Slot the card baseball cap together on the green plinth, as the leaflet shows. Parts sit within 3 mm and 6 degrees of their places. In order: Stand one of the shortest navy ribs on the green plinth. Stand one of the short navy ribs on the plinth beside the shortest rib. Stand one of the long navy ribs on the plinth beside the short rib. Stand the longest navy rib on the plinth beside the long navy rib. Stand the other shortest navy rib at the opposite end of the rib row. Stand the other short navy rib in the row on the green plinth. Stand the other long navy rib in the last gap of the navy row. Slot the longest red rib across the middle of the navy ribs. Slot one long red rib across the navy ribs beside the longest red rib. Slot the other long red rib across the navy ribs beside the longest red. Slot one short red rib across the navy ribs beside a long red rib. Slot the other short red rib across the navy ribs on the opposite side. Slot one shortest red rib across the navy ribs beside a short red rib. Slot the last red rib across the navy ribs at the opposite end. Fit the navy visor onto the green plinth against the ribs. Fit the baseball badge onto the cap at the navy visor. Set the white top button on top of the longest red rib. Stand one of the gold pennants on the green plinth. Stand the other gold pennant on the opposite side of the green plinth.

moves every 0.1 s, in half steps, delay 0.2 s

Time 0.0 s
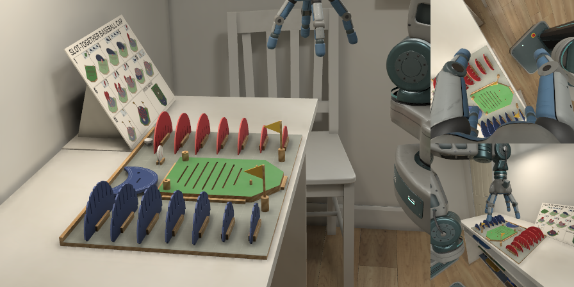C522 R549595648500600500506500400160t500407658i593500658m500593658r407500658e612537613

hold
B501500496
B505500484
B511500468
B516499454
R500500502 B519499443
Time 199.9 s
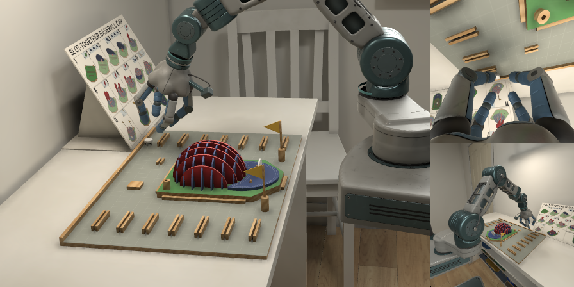C522 R453644662461590519412470463044t500468657i532500657m500532658r468500657e542553637

R469524533503470512500e493534537
R478524524503476510500
R485520513501486506500
R494516504
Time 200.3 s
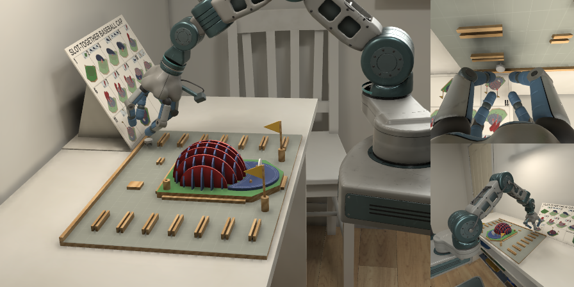C522 R445649670451586512424465445044t500468657i532500657m500532658r468500657e539560644

R500508500
hold
hold
hold
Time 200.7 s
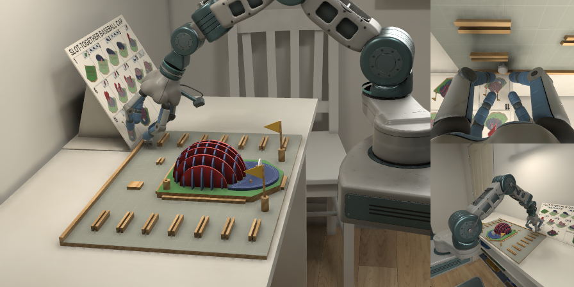C522 R445651670450586511426464443044t500468657i532500657m500532658r468500657e539561645

R500508498
R500514498
R500516500
R502514500
R502514500
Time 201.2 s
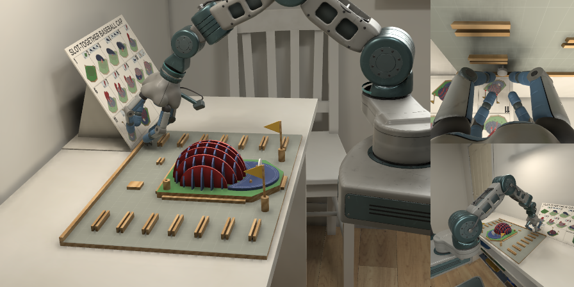C522 R445653670450586511426464443044t500468657i532500657m500532658r468500657e538562646

R500514500
R500510500
hold
hold
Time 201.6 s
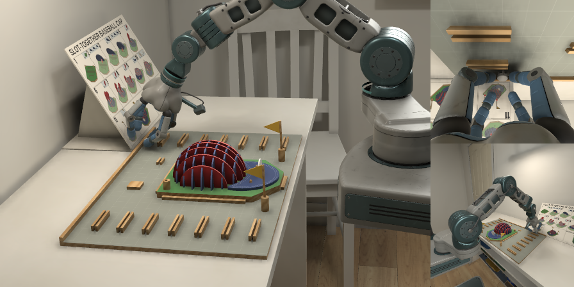C522 R445656670450586511426464443044t500468657i532500657m500532658r468500657e537563646

Rt500504500i495500500m500495500r505500500
Rr509500500
Rt500504500i495500500m500495500r504500500
Rt500504500i495500500m500495500r504500500
Rt500504500i495500500m500495500r503500500
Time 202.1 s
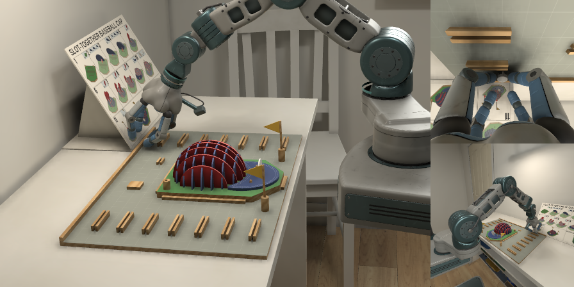C522 R445656670450586511426464443037t500472657i528500657m500528658r473500657e537563646

Rt500499500i499500500m500499500r501500500
Rt500502499i495500498m500496498r504500499
Rt500504498i492500496m500494497r506500497
R500498500i493500497
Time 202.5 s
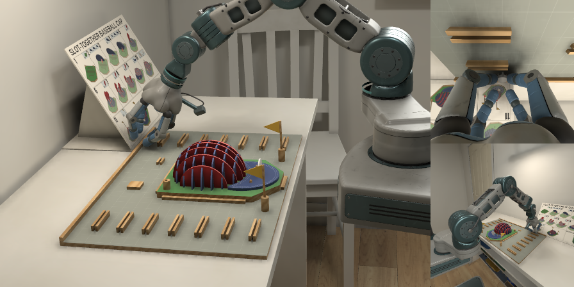C522 R445656670450586511426464443032t500473658i526500658m500524658r476500657e537563646

R500490500t500505498i493500497m500495498r504500498
R500480498i494500498
R505474492
R512472481
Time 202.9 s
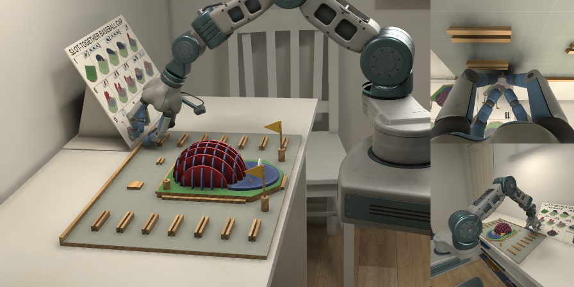C522 R445654670450586511426464443024t500474657i524500657m500518655r481500654e538562646

R525470464500504502500
R536470449500506502500
R546468432500512500500
R553466419500516500500
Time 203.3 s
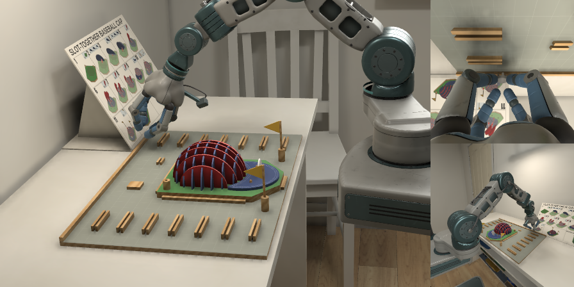C522 R449648664449585512425463445023t500475657i524500657m500517654r482500654e544556641

R557466413500520500500
R559468413500524500500
R557470415500526500500
R557470413500526500500e544482452
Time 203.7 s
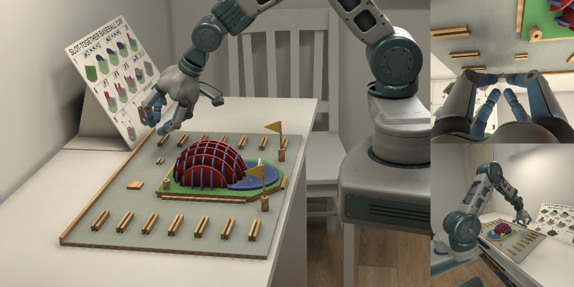C522 R461641647450585518419462454023t500475657i524500657m500517654r482500654e555547630

R557470413500526498500
R559472413500526498500
R551476419500526498500
R546480428500526496500
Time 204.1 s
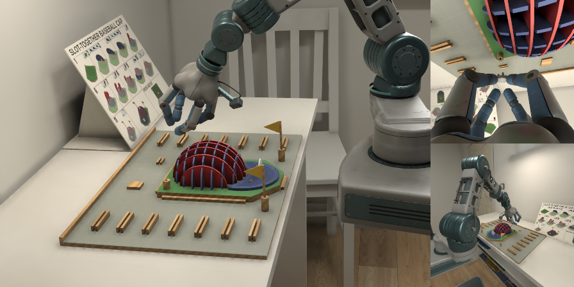C522 R474634629454585527412462470023t500475657i524500657m500517654r482500654e564542621

R539486439498522496500
R530494451498520498500
R518502470500514498500
R509508483500508498500
